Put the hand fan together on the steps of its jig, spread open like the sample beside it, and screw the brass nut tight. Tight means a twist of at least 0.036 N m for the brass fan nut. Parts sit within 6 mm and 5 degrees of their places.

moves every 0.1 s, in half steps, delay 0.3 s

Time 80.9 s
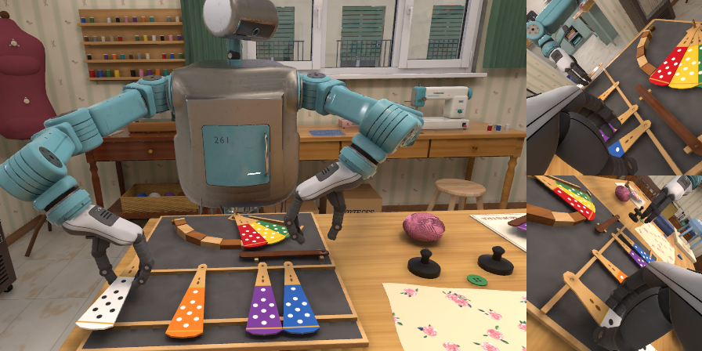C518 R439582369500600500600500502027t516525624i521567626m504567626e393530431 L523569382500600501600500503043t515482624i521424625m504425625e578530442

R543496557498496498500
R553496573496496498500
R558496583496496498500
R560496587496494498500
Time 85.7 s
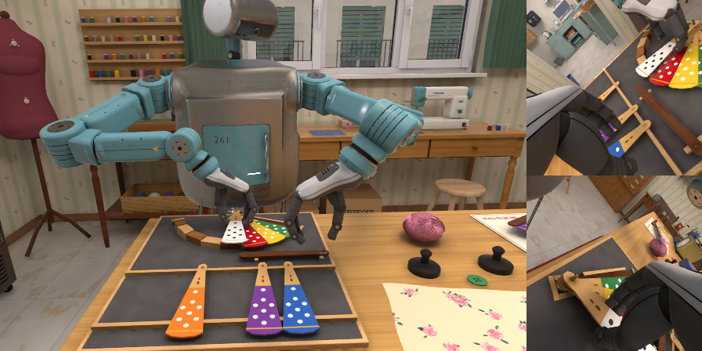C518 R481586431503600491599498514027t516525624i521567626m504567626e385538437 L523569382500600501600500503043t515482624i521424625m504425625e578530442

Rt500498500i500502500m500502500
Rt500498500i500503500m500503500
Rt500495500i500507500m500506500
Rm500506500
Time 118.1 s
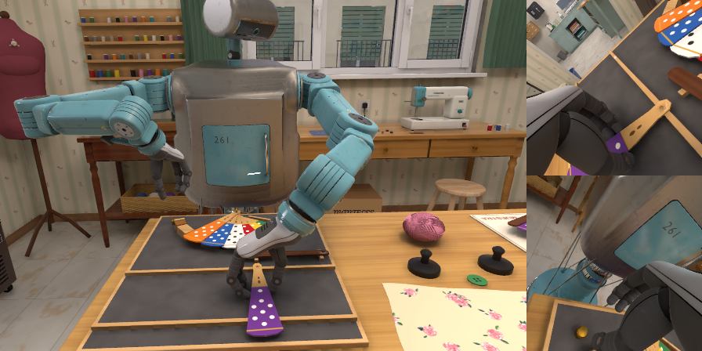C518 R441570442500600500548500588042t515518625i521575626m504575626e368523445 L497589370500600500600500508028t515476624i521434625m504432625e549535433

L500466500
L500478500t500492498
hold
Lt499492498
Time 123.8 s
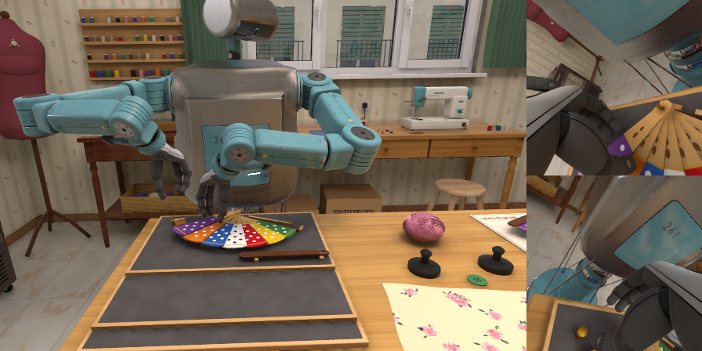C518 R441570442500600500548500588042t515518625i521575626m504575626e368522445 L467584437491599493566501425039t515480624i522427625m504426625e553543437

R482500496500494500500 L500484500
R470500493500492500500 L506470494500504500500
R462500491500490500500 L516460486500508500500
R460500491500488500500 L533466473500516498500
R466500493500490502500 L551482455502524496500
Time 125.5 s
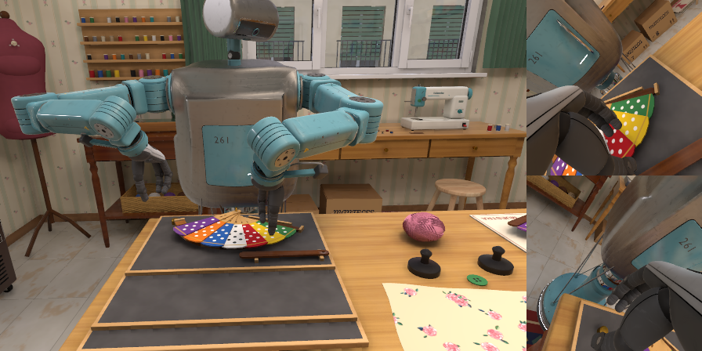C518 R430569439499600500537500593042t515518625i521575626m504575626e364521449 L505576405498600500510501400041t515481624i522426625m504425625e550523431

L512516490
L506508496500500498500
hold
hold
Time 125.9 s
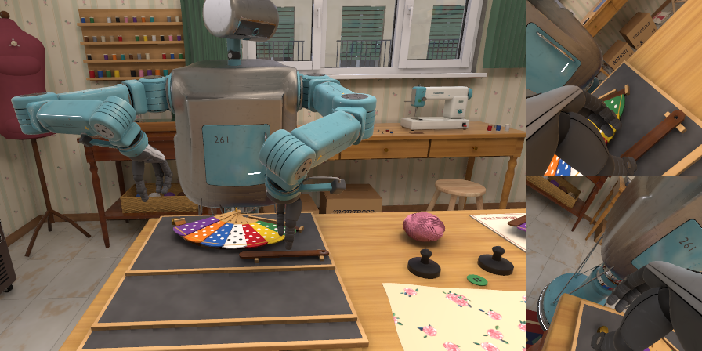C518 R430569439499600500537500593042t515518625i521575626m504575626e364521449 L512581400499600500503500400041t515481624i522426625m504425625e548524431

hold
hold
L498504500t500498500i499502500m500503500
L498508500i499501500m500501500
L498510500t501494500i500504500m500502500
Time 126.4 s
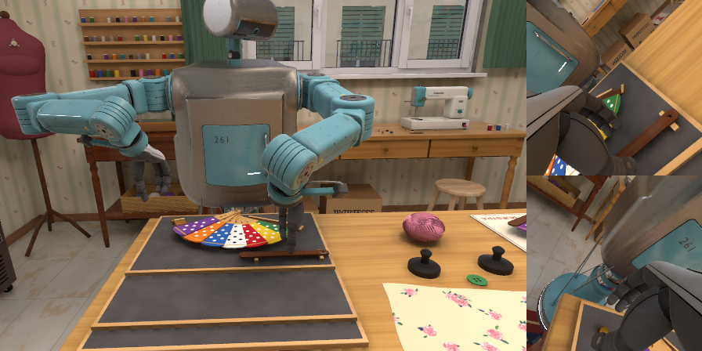C518 R430569439499600500537500593042t515518625i521575626m504575626e364521449 L512582399500600500503500400041t515481624i522426625m504425625e548524431

L500510500t500501500i500499500m499500500
Lt500497500i500502500m500502500
Lt500500501m500502500
Lt500497500m500501500
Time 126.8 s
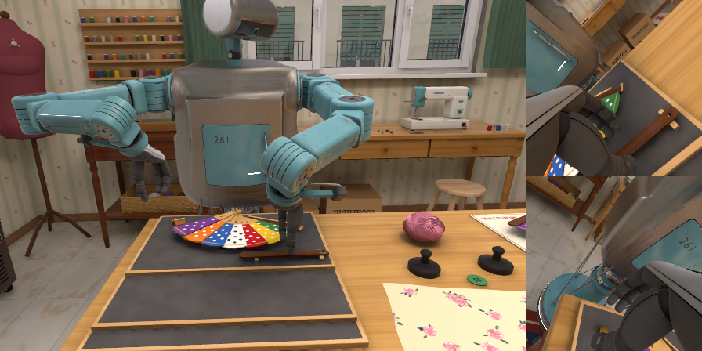C518 R430569439499600500537500593042t515518625i521575626m504575626e364521449 L512583399500600500503500400035t515478624i521428625m504427625e547525431

Lt500493499i500505499m500502499
L500502498t500501500i500500501m500501500
L500510500t500502500i500499500
L500520500
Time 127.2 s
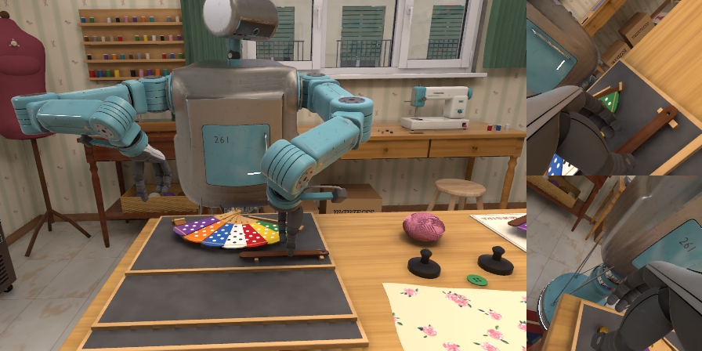C518 R430569439499600500537500593042t515518625i521575626m504575626e364521449 L512584399500600500503500400033t515476624i521429625m504429625e547525431

L500524500
L500522500
L500514500
hold
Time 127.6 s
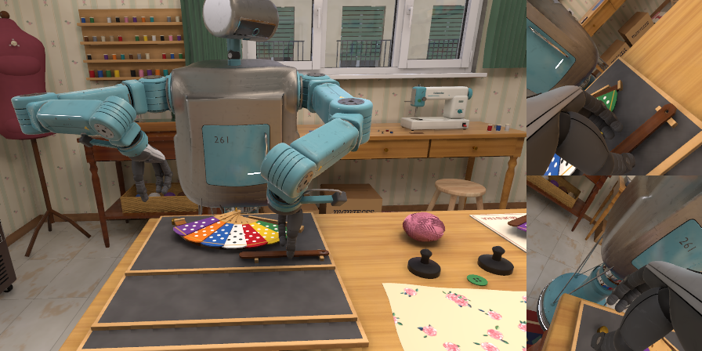C518 R430569439499600500537500593042t515518625i521575626m504575626e364521449 L512587399500600500503500400033t515477624i521429625m504430625e546527431

hold
hold
Lt500496500i500504500m500505500
hold
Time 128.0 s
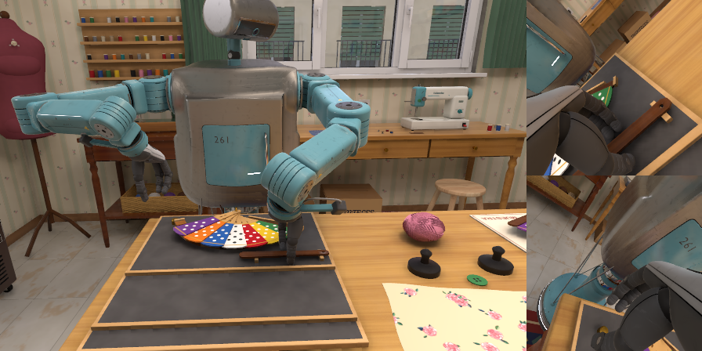C518 R430569439499600500537500593042t515518625i521575626m504575626e364521449 L512589399500600500503500400033t515477624i521429625m504430625e546528431

Lt500496500m500505500
Lt500496500i500504500m500505500
Li500504500m500505500
Lt500497500i500504500m500505500
Lt500496500i500504500m500505500
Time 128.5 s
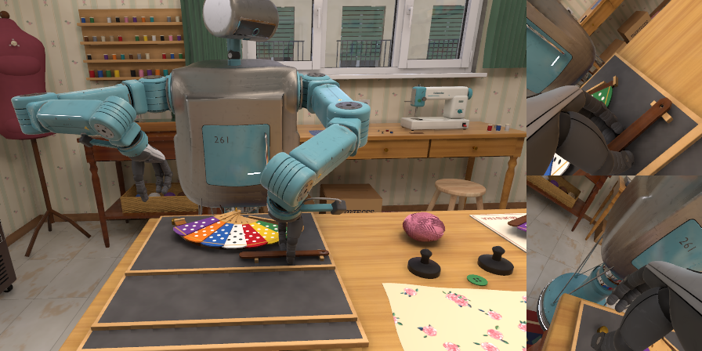C518 R430569439499600500537500593042t515518625i521575626m504575626e364521449 L512589399500600500503500400023t515473624i521434625m504436625e546528431

Li500504500m500505500
Lt500501500i500504500m500500499
Li500504500
Lt500498499i500499500m500502499
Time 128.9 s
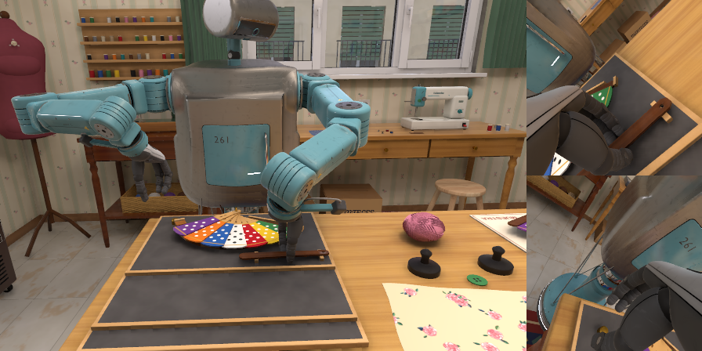C518 R430569439499600500537500593042t515518625i521575626m504575626e364521449 L512589399500600500503500400016t515470625i521439625m504440626e546528431

Lt500492498i500501499m500504499
Lt501488497i500503498m500505499
Li500505499
Li500505499
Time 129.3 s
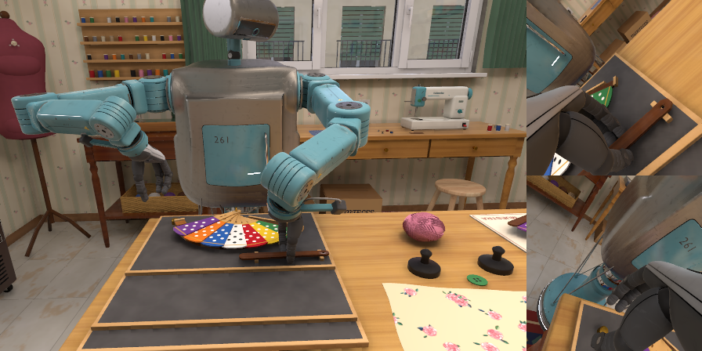C518 R430569439499600500537500593042t515518625i521575626m504575626e364521449 L512589399500600500503500400016t515471624i521440625m504441625e546528431

Lt500491498
hold
hold
Lt501491498
hold
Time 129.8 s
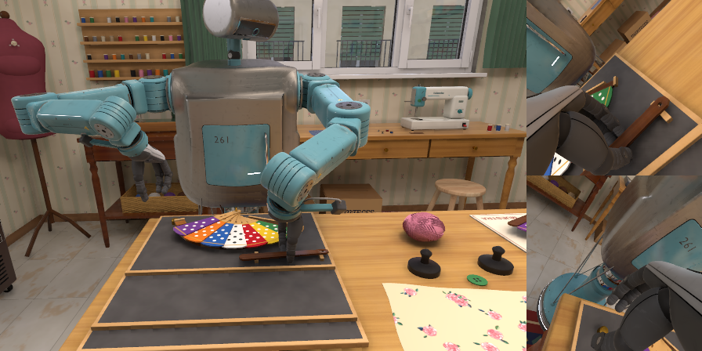C518 R430569439499600500537500593042t515518625i521575626m504575626e364521449 L512589399500600500503500400014t516469624i521440625m504441625e546528431

Lt500491498
hold
hold
Lt499491497
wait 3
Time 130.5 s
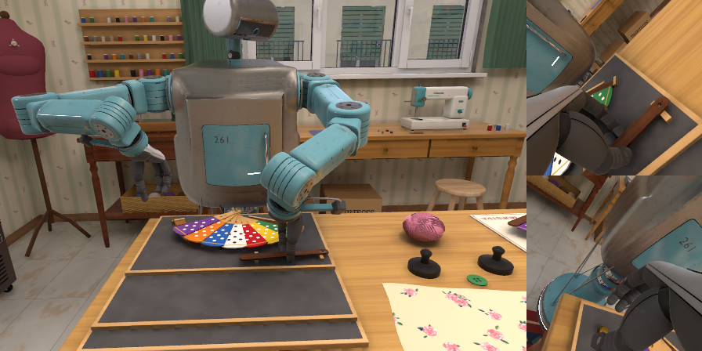C518 R430569439499600500537500593042t515518625i521575626m504575626e364521449 L512589399500600500503500400014t516469624i521440625m504441625e546528431

L500488500
L500474500
L500466500
L500468502
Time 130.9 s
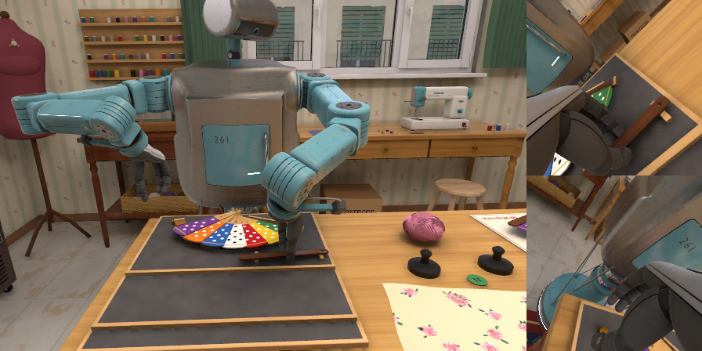C518 R430569439499600500537500593042t515518625i521575626m504575626e364521449 L512589399500600500503500400014t515469624i521440625m504441625e546528431

L500478500
hold
hold
hold
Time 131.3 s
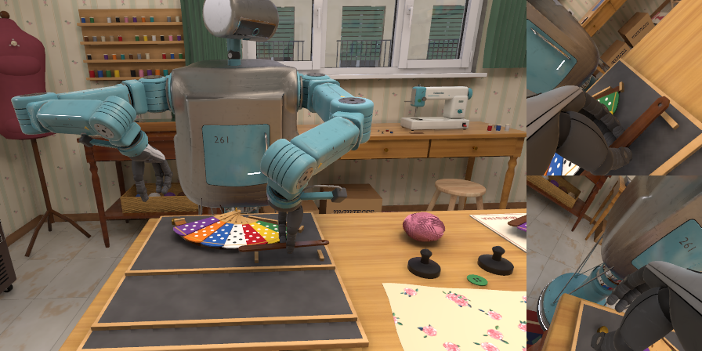C518 R430569439499600500537500593042t515518625i521575626m504575626e364521449 L512583399500600500503500400014t515469624i521440625m504441626e548525431

L492492506
L484482512500498500500e506486500
L468480525500492502500e514486500
L451484539500488504500
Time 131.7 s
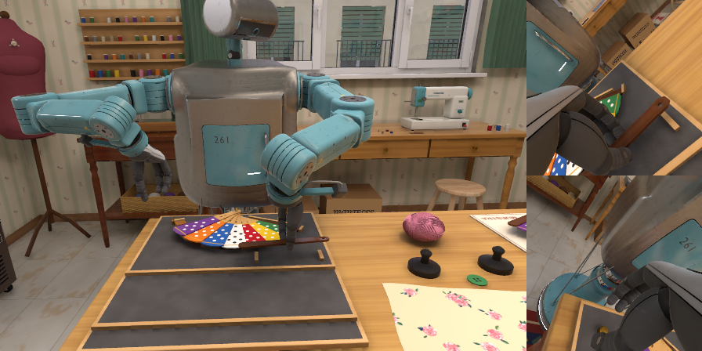C518 R430569439499600500537500593042t515518625i521575626m504575626e364521449 L511581400500600500504500400014t515469624i521440625m504441626e548525431

L433490551500482506500
L419496561500476506500
L415498566500474506500
L413498570500474508500e502510502
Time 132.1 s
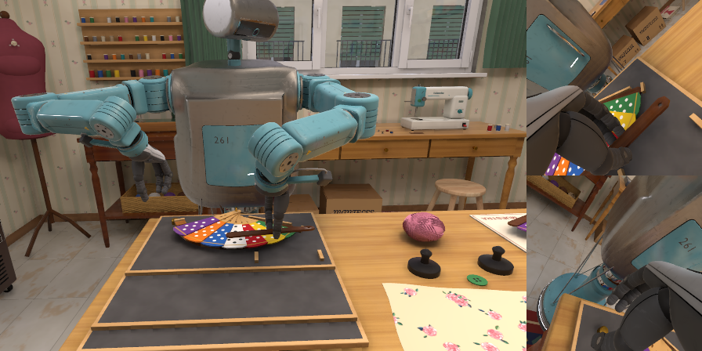C518 R430569439499600500537500593042t515518625i521575626m504575626e363522449 L501578407498600499512500401014t515469624i521440625m504441626e551523431

L411500568500474508500e496508502
L413500566500474508500e488512500
L421500561500476508500e486512500
L433500553500480506500
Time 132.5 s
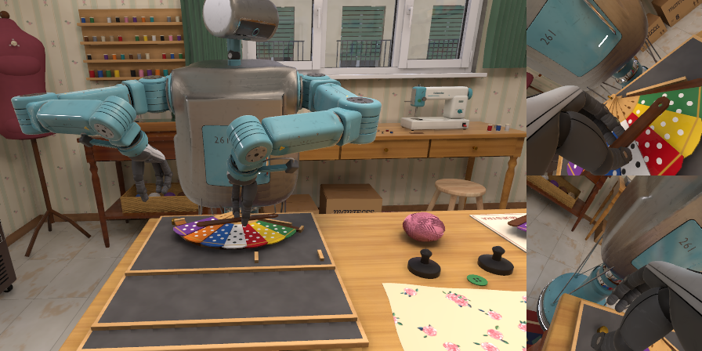C518 R430569439499600500537500593042t515518625i521575626m504575626e364521449 L482577421494600498531500405014t515469624i521440625m504441626e551526431

L443502545502486504500
L453504535502492504500
L464506525
L474506520
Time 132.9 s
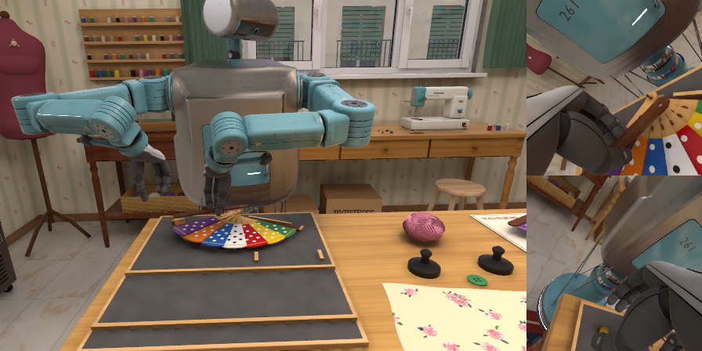C518 R430569439499600500537500593042t515518625i521575626m504575626e364521449 L467577433491600497544501410014t515469624i521440625m504441626e547528431

L486504512
hold
hold
hold
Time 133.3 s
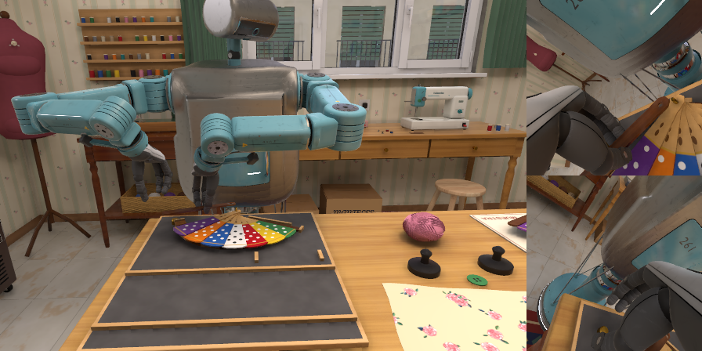C518 R430569439499600500537500593042t515518625i521575626m504575626e364521449 L461578437490599497545502411014t515469624i521440625m504441626e543529431

L506504502
L510508506502502498500
L512510508504502498500
L512510508506504498500
L512508508
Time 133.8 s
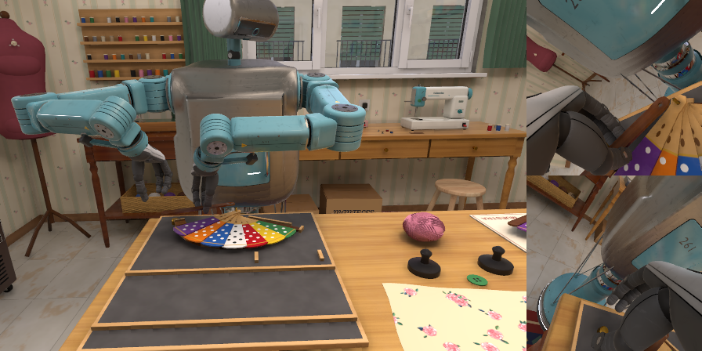C518 R430569439499600500537500593042t515518625i521575626m504575626e364521449 L462579438490599497545502411014t515469624i521440625m504441626e544530431

L508508506504502498500
L504506502
L500504500
L500504500
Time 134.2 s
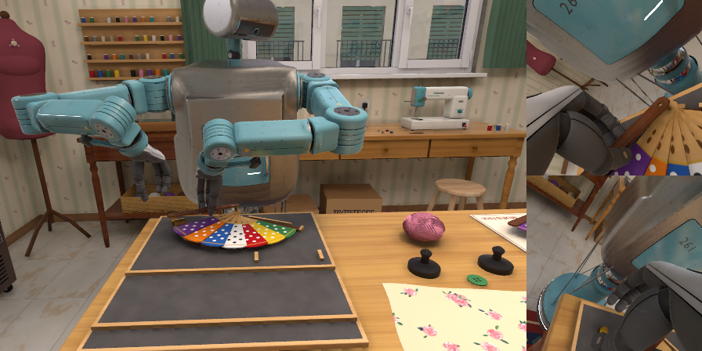C518 R430569439499600500537500593042t515518625i521575626m504575626e364521449 L465581440491600500543504410014t515469624i521440625m504441626e545531432

L500506500
L500508500
L500508500
hold
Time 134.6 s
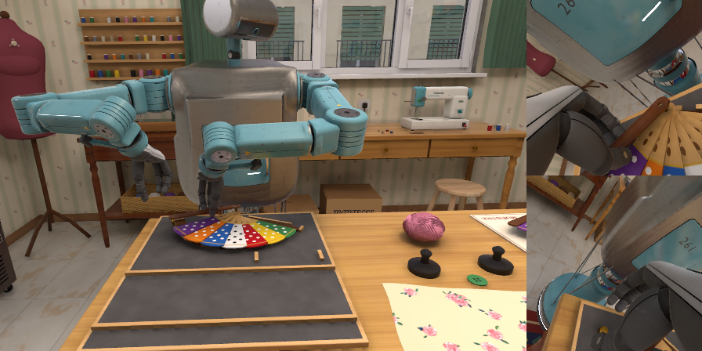C518 R430569439499600500537500593042t515518625i521575626m504575626e364521449 L465582440491600502543505410014t515469624i521440625m504441626e545532432

hold
hold
Rt500499500i500502500
Rt500493501i501509502m500505501
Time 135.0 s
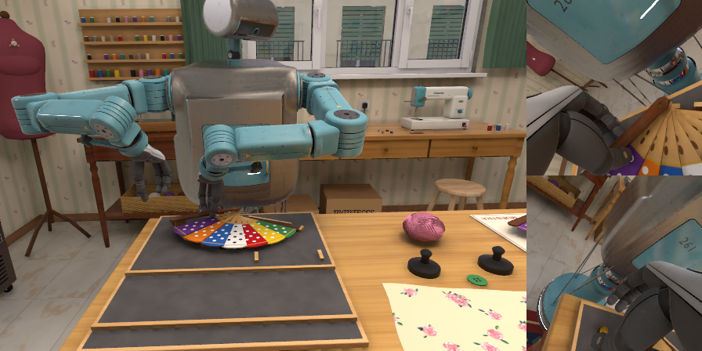C518 R430569439499600500537500593042t515518625i521575626m504575626e364521449 L465583440491600501543505410014t515469624i521440625m504441626e545533432

Rt500482501i502520501m501515501
Rt501477500i502522500m502524501
Rt500477497i502520497m502525499
Ri501512497
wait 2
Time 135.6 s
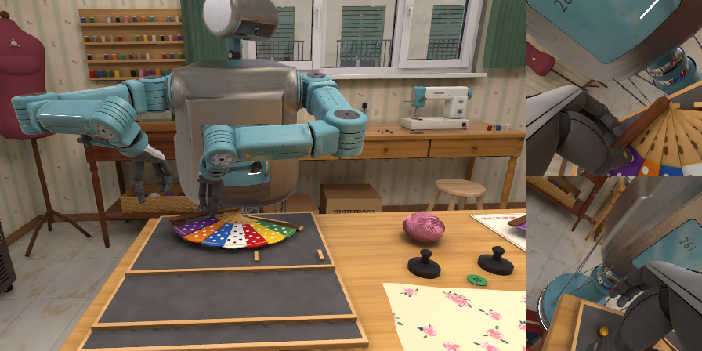C518 R430569439499600500537500593082t515498626i523597627m505594627e364521449 L465583440491600501543505410014t515469624i521440625m504441626e545533432

hold
hold
Rt500510501i500497500m500496499 Lt501495499i500503499m500503499
Rt500516502i500491501m500490500 Lt500499500i500501500m500501500
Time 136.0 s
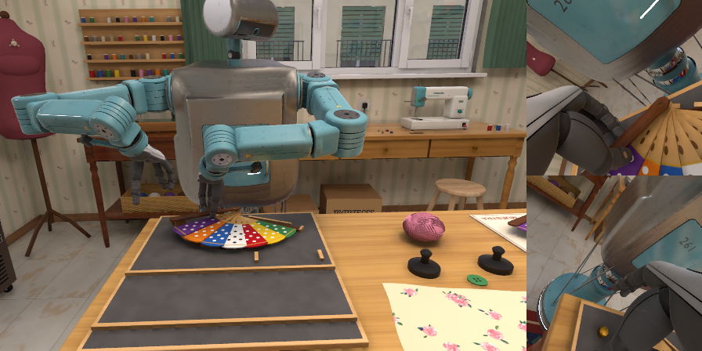C518 R430569439499600500537500593096t515488623i524603625m506606626e364521449 L465583440491600501543505410014t515469624i521440625m504441626e545533432

Rt500517501i500490500m500488500 Lt500501500i500499500m500499500
Rt500514500m500488500 Lt500501500i500498500m500498500
Rt500512500m500488500 Lt500502500i500497500m500497500
Rt500513500i500496499m500488500 Lt500502500i500497500m500497500
Rt500512500i500490499m500488500 Lt500507500i500492500m500491500
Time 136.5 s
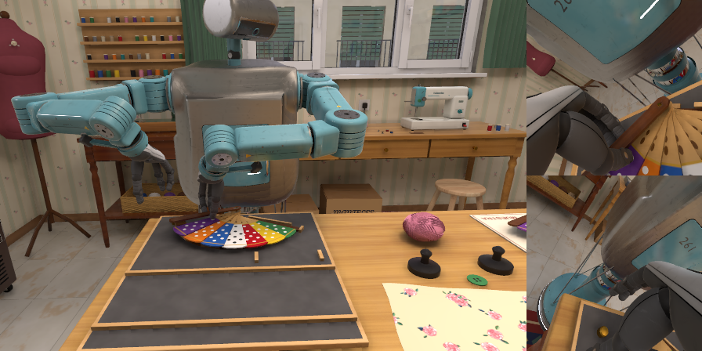C518 R430569439499600500537500593071t515506624i523591627m506593625e364521449 L465583440491600501543505410017t515471624i521439625m504439626e545533432

Rt500510500i500489500m500488500 Lt500511500i500488500m500487499
Rt500507500i500489500m500488500 Lt500508500
Rt500501500i500488500m500495500
Rt500502500i500489500m500495500
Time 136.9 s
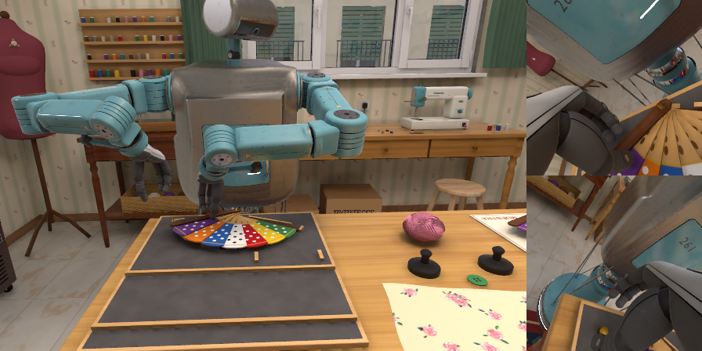C518 R430569439499600500537500593045t515520624i523583625m506578625e364521449 L465583440491600501543505410032t515477624i521431625m504431626e545533432

Rt500502500i500494500m500497500
Rt500501500i501500500m500498500
Rt501505499i500498499m500496499
R502502500t501500500i500499500m500499500 L500496500e500490496
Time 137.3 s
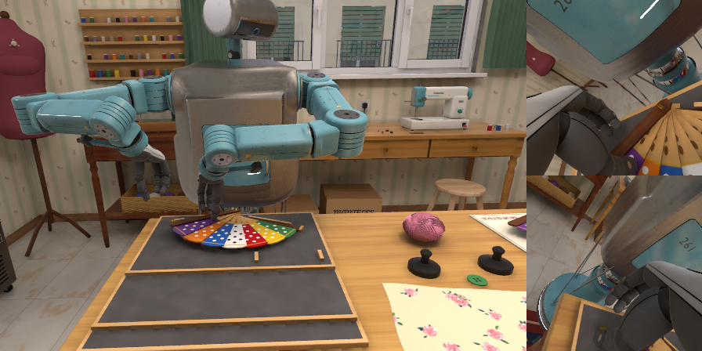C518 R430569439499600500537500593033t515523624i523571626m506571625e364521449 L465583440491600501543505410042t515481624i521425625m504425625e545533432

R508508502t500503499i500497499m500498499 L500486498
R516516502500498500500t500499500i500499500m501501500 L506474494500498500500
R526528506500496500500 L518462484500496500500
R536538509500496500500 L535462469498492498500
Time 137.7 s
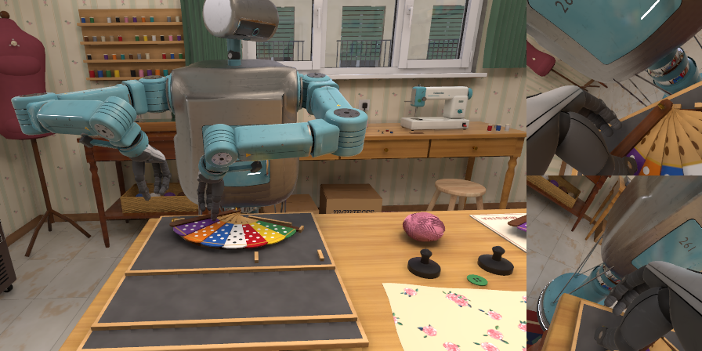C518 R431570439499600500537500593028t515526624i524569625m506568625e364522448 L465582440491600501543505410042t515482624i521425625m504425625e545531431

R540542509500496500500 L553474453500490496500
R536538507500496500500 L567486439500488496500
R524526504500496500500e520508486 L573490433500486496500e552484509
R514514502 L575490431500484496500e548482509
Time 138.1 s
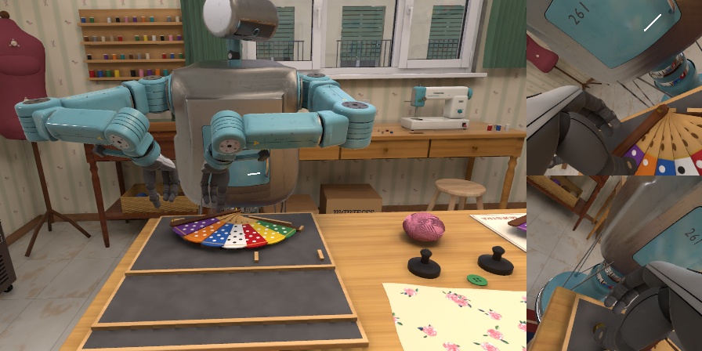C518 R437577441499600500535500594028t515525624i524568625m507569625e369526444 L472575434492600500548504412042t515482624i521425625m504425625e551527432

R506506502 L575490431500484496500e542486511
L575492429500486496500e534490509
R500500500 L575490429500486496500e528488509
L575490431500486496500e522488506
